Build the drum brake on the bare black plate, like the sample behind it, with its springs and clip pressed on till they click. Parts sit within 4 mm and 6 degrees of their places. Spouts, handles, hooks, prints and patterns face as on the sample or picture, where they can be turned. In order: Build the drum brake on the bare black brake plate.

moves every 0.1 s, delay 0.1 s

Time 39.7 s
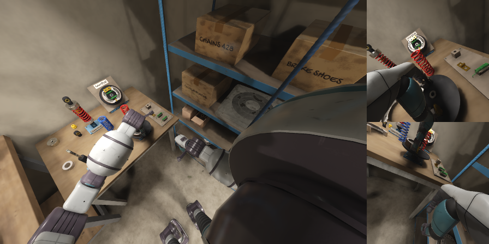C555 R497702333500600500450500586019t521530653i523585655m509554593e605645245 L423673358499600500575501433119t521513652i530370653m506369655e400633233

L496474498499501500500
L488475493497503503500
L474482485494506506500e475483494
L463491478491509509500e468481487
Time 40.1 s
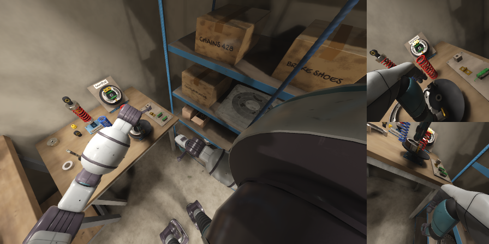C555 R497702333500600500450500586019t521530653i523585655m509554593e605645245 L420664357498600499573501432119t521514652i530370653m506369655e397631234

L459499475490511510500e468481482
L460507473489511510500e472484480
L460510474489510510500e474483480
L459513475489509509500e477485481
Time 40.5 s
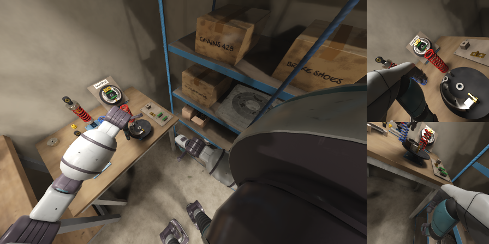C555 R497702333500600500450500586019t521530653i523585655m509554593e605645245 L404663346482598487563501422119t521514652i530370653m506369655e384623227

L458515476489507508500e480486482
L461517479490506507500e483488483
L466518484493505506500
L474518489495504504500
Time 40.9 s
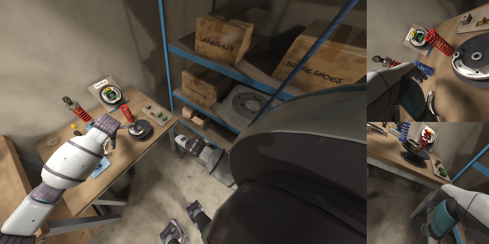C555 R497702333500600500450500586019t521530653i523585655m509554593e605645245 L384670335467591474553495415119t521514652i530370653m506369655e374617218

L485517494
L494512498499501500500
L498507499
hold
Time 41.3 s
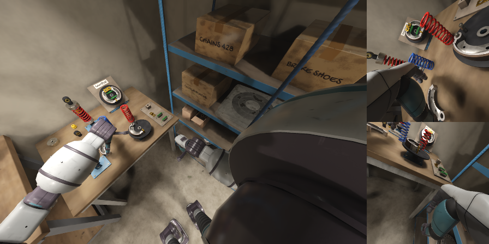C555 R497702333500600500450500586019t521530653i523585655m509554593e605645245 L378676332464589472550493414119t521514652i530370653m506369655e374617216

hold
hold
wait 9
L498508497500501500500
L496515494500502500500
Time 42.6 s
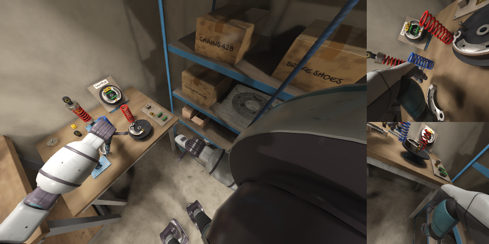C555 R497702333500600500450500586019t521530653i523585655m509554593e605645245 L378677332464589472550493414119t521514652i530370653m506369655e374617215

L494519493
L493515495
L494514496
L495513496e499499496
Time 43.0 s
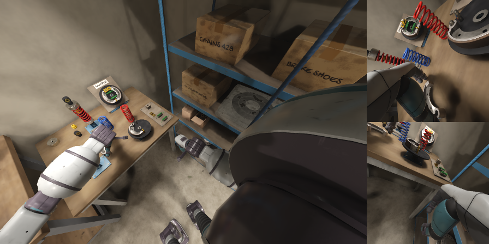C555 R497702333500600500450500586019t521530653i523585655m509554593e605645245 L375684330464589472549493413119t521514652i530370653m506369655e374619212

L497508497
hold
hold
hold
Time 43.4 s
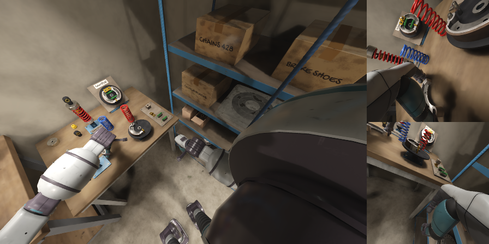C555 R497702333500600500450500586019t521530653i523585655m509554593e605645245 L374686329464589473549493413119t521514652i530370653m506369655e374618211

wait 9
Lt500493501i500505501m500502499
Lt500490502i500508501m500505500
Lt500491501i500508501m500505500
Lt500493500i500505500m500506500
Lt499500500i499500500m500505500
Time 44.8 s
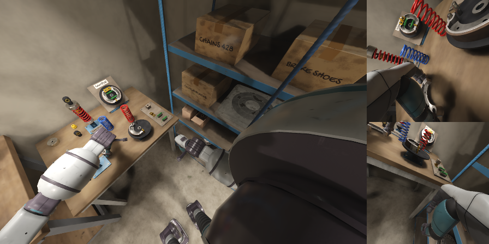C555 R497702333500600500450500586019t521530653i523585655m509554593e605645245 L374686329464589473549493413109t522505653i530378654m506374654e374618211

Lt500501500m500505500
Lm500505500
Li500501500m500505500
Lm500505500
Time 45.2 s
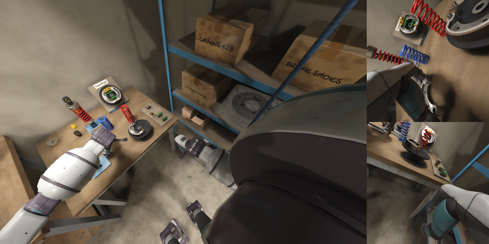C555 R497702333500600500450500586019t521530653i523585655m509554593e605645245 L374686329464589473549493413107t521506653i529377654m506380654e374618211

Lt500496501i500502501m500501500
Lt500488502i500506502m500502501
Lt500482502i500511502m500504500
L500499500t500481502i500513502m500506500
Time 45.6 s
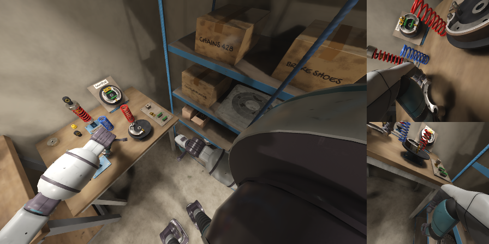C555 R497702333500600500450500586019t521530653i523585655m509554593e605645245 L374686329464589473549493413103t521504653i529378655m506382654e374618212

L501491500500501500500
L502480500499502499500m500506500
L508466498499506497500
L515458496498511494500
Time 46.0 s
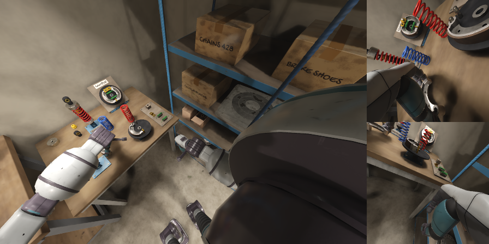C555 R497702333500600500450500586019t521530653i523585655m509554593e605645245 L375682329464589473548493412100t521502654i530379655m505384655e373617211

L523456495497519491500e480478490
L530460496497526488500e479475490
L533468498497529486500
L532473502497530486500
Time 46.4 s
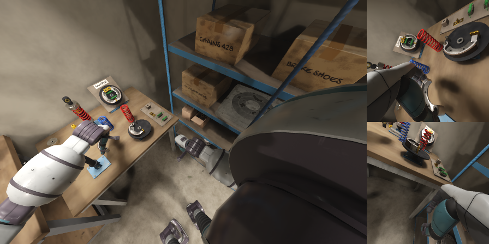C555 R497702333500600500450500586019t521530653i523585655m509554593e605645245 L384665327468592478522485404100t521502654i530379655m505384655e366609207

L530479505498531486500
L528483507499532487500
L526486509501532487500
L525487511502532488500
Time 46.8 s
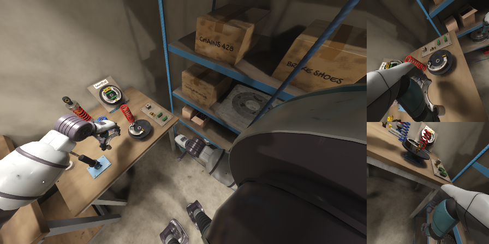C555 R497702333500600500450500586019t521530653i523585655m509554593e605645245 L398656329477597488475482405100t521502654i530379655m505384655e361602206

L523489514502532489500
L523490516503533490500
L522492518505533491500
L520494519506532491500
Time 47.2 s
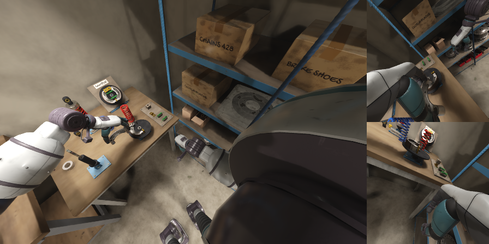C555 R497702333500600500450500587019t521530653i523585655m509554593e605645245 L410651336490600500428493431100t521502654i530379655m505384655e361599214

L519495520507532492500
L518496522508532494500
L517498523509532495500
L517500524509532496500
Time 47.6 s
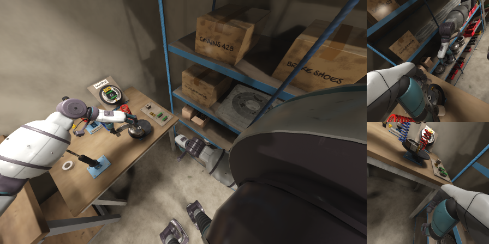C555 R497702333500600500450500587019t521530653i523585655m509554593e605645245 L417649343502599511406505465100t521502654i530379655m505384655e365601224

L515501525511531497500t502483501i498512501m502505500e519500541
L514503526512531498500e519498541
L513508525513531500500e521498540
L514514523514530501500e523500538
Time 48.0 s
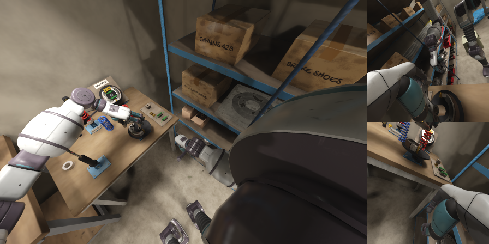C555 R497702333500600500450500587019t521530653i523585655m509554593e605645245 L425650356517596524402512518100t523502654i530379655m506384655e375602245

L511516521513527502500e521498532
L508521516511523503500e518498526
L505523509508517503500t499483502
L502517504505512503500
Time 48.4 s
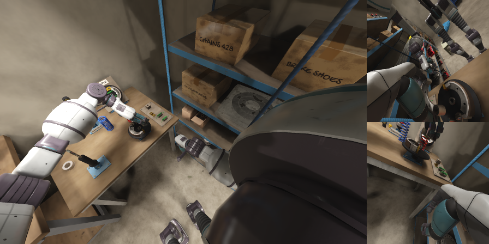C555 R497702333500600500450500587019t521530653i523585655m509554593e605645245 L429658364525591532416504554100t523502654i530379655m506384655e383602256

L500509501503506502500
L500503500
hold
hold
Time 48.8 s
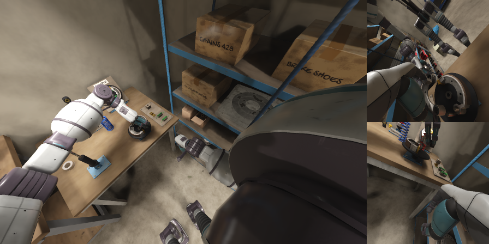C555 R497702333500600500450500586019t521530653i523585655m509554593e605645245 L430662364526590534421500561100t522502654i530379655m506384655e384602257

L496503503498501502500
L493505505497502503500
L495506505
L499507501
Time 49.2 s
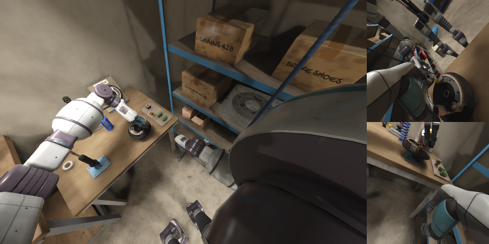C555 R497702333500600500450500586019t521530653i523585655m509554593e605645245 L428663366524592531422500562100t522502654i530379655m506384655e386601261

L500506499
L500505499
L500506500
L500507500
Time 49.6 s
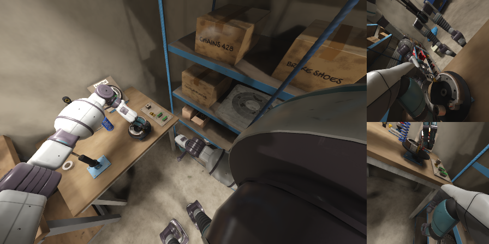C555 R497702333500600500450500586019t521530653i523585655m509554593e605645245 L428666366524592531422500562100t522502654i530379655m506384655e387602261

L500506500
hold
hold
hold
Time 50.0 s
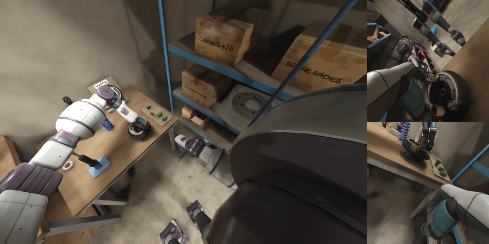C555 R497702333500600500450500586019t521530653i523585655m509554593e605645245 L428667366524592531422499562100t520502654i530379655m506384655e387602261

L499497500
L499491500t504483501i498513502
L499487501
L500486501
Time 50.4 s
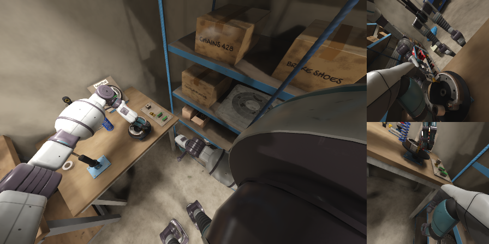C555 R497702333500600500450500586019t521530653i523585655m509554593e605645245 L428665365524592531422499562100t521502654i530379655m506384655e386602260

L501492500
L501497499
hold
hold
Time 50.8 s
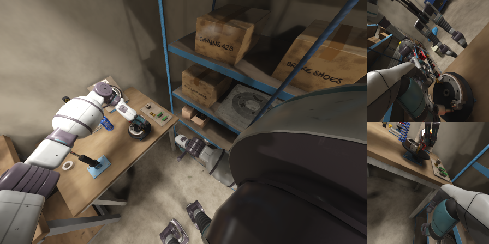C555 R497702333500600500450500586019t521530653i523585655m509554593e605645245 L428662366524592531422500562100t523502653i530379655m506384655e385601261

L500503501499502500500t499483502
L501505502499504501500
L501506502499504501500
L500506500
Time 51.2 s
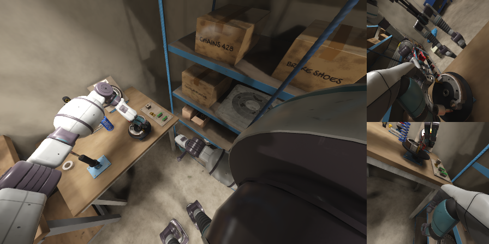C555 R497702333500600500450500586019t521530653i523585655m509554593e605645245 L428663366525592529424500565100t522503654i530380655m506384655e387600263

L500506500
L500506500
L500506500e499499500
L500507500
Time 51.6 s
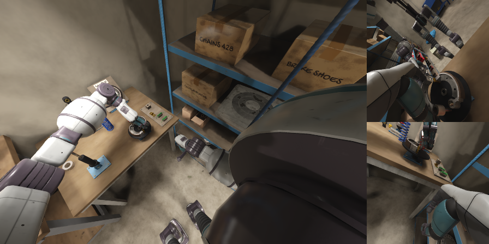C555 R497702333500600500450500586019t521530653i523585655m509554593e605645245 L428665366525593528425500566100t522503654i530380655m506384655e388601263

hold
hold
L500503500
hold
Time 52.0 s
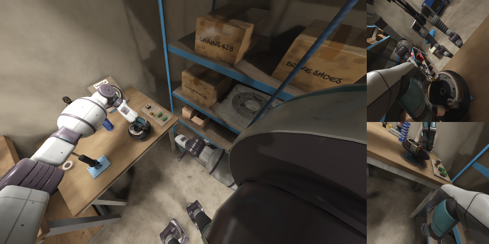C555 R497702333500600500450500586019t521530653i523585655m509554593e605645245 L428667366524593529425499566100t520503654i530379655m506384655e388600263

L500502500
L500497500t503483502
L500491500
L499487500
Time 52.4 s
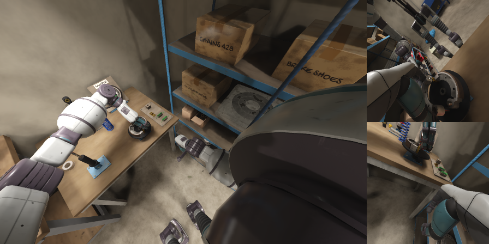C555 R497702333500600500450500586019t521530653i523585655m509554593e605645245 L428666366524593529425499566100t522503654i530380655m506384655e387600263

L499486500
L500492499
L501497500
L500500500
